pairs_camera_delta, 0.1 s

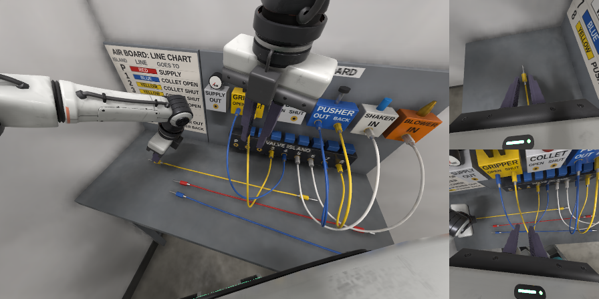R 61 -25 319, -2 54 84, 85 45 -27, 24. L -246 24 570, -50 46 73, 29 -70 65, 24. Base. Head -13 47. Camera 484, 0 -68 -73

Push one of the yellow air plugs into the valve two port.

R: position x=+0 y=+0 z=+0 | L: position x=-3 y=+8 z=+11 rotation rx=+0.0 ry=-1.2 rz=-0.6 | base forward=+0 left=+0 turn_left=+0.0
